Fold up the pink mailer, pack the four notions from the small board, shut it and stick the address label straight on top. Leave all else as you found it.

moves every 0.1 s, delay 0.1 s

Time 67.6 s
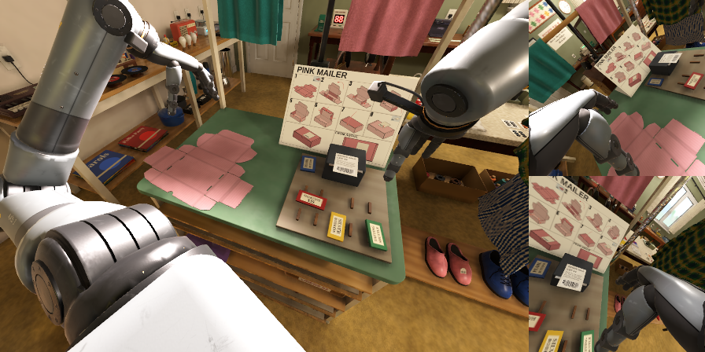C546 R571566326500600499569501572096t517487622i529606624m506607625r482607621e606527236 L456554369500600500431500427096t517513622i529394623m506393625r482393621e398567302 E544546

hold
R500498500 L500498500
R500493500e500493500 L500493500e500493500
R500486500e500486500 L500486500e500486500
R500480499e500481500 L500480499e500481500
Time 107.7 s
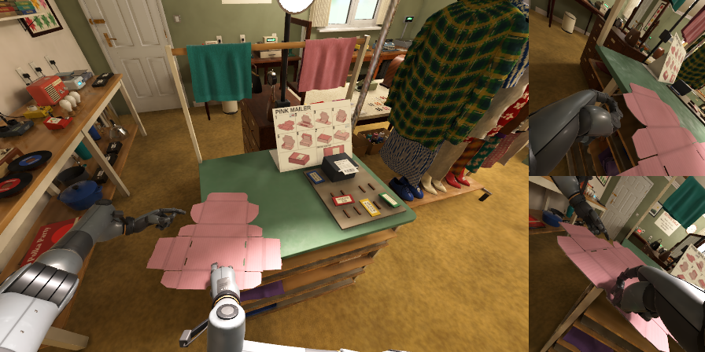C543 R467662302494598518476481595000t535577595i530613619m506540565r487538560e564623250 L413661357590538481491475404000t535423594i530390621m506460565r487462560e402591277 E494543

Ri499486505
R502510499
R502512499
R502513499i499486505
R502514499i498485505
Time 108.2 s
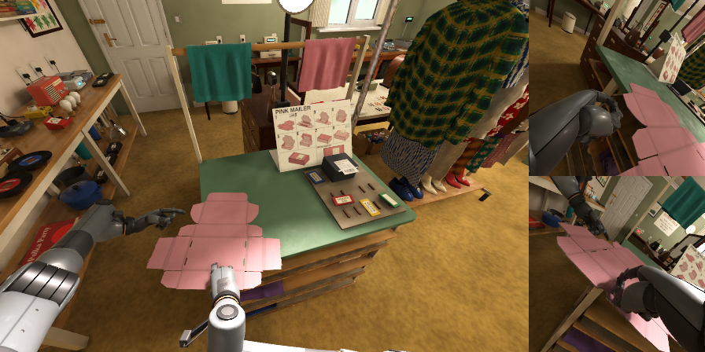C543 R467662302494598518476481595000t535577595i530613620m506540565r487538560e564623250 L413661357590538481491475404000t535423594i530390621m506460565r487462560e402591277 E494543

R502514499
R502514500
Ri498484505
Ri498483505
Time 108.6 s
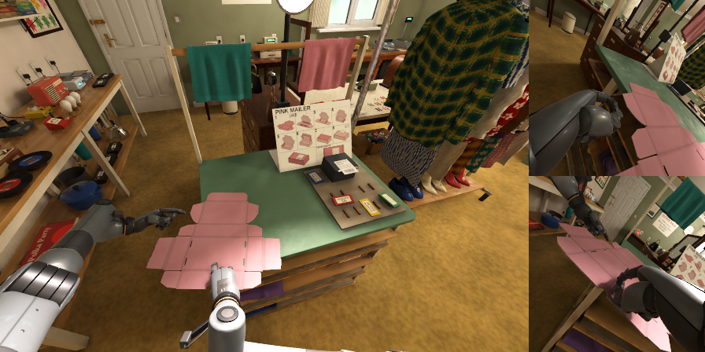C543 R467663302493598520476479595000t535577595i530613620m506540565r487538560e564623250 L413661358590538481491475404000t535423594i530390621m506460565r487462560e402591277 E494543

Ri498483505
Ri498481505
R502514499i498481505 L500501501
Ri498480505 L504502501495499500500
R503515498 L508503500491498501500
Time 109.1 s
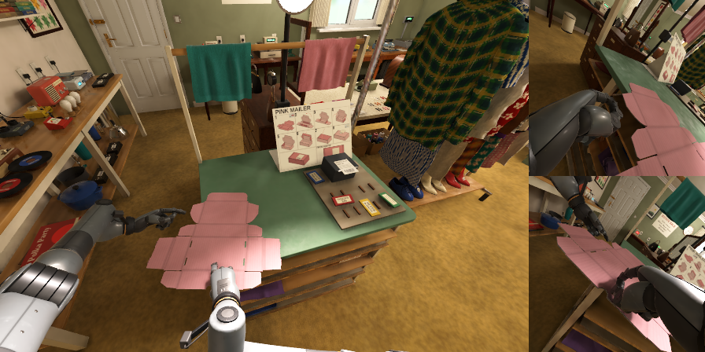C543 R467663302493598520476479595000t535577595i530612619m506540565r487538560e564623250 L414661357590538481491474404000t535423594i530390621m506460565r487462560e402591277 E494543

Ri498480506 L510504500490497502500
L513504500490497501500
R502515499i498480506 L524503501493498500500
R502516499i498479506 L533501501
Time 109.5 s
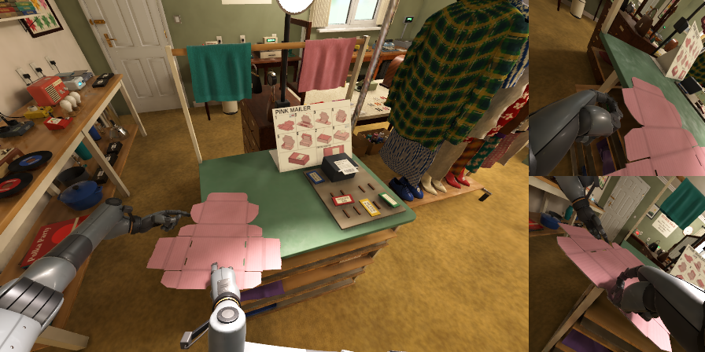C543 R467663302493598520476479595000t535577595i530613619m506540565r487538560e565623250 L419662357590537479495460408000t535423594i530390621m506460565r487462560e398593271 E494543

Ri498478506 L523497500
Ri498477506 L507492501501500500500
L499483503504502499500
Ri498476507 L498476502507504497500
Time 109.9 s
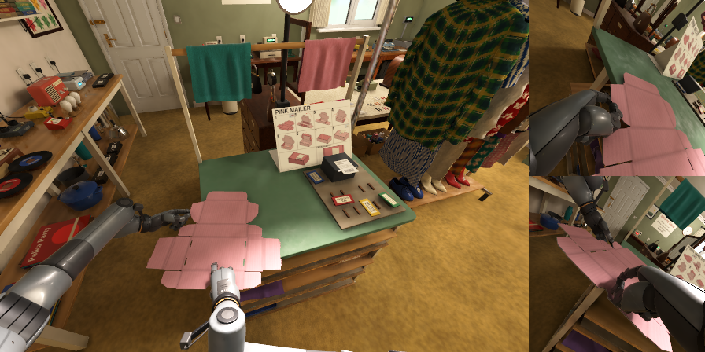C543 R467663303492598521476478595000t535577595i530613619m506540565r487538560e565623250 L427659357590537479495460408000t535423594i529390621m506460565r487462560e395594266 E494543

L497471498508505497500
Ri498476507 L496469494508506496500
Ri497475506 L496471489509507496500
L496472485509507495500i500499500e487493483
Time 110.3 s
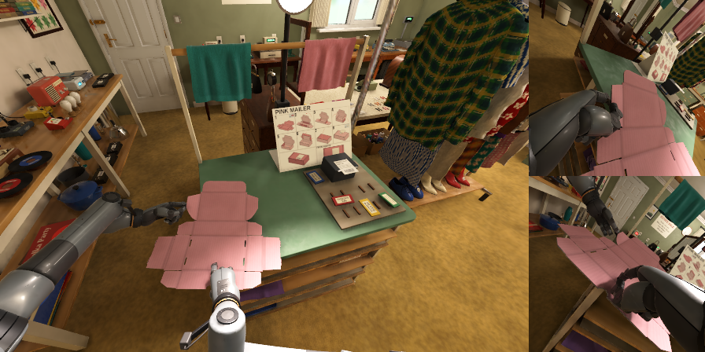C543 R467663303492597521477478595000t535577595i530613620m506540565r487538560e564623250 L426646355590536476486472405000t535423594i529390621m506460565r487462560e391593261 E494543

L496474478507505496500
R503517499i497474506 L496476474504504497500
Ri497474506 L497480469502503497500i500501500
Ri497473506 L498484466501503498500i500501500
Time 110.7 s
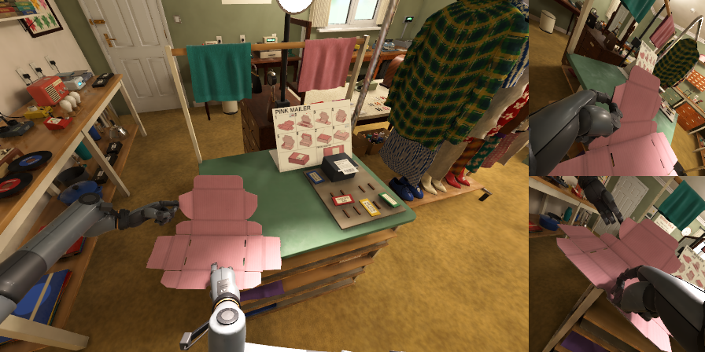C543 R467662303492597521477477594000t535577595i530612620m506540565r487538560e565623250 L425635344590535473479481404000t535423594i530388620m506460565r487462560e384589251 E494543

L498490464501503498500i500502500
Ri497473506 L497495463i500504501
L497501463501502497500i499505502e493490471
Ri497472506 L498506464501503497500
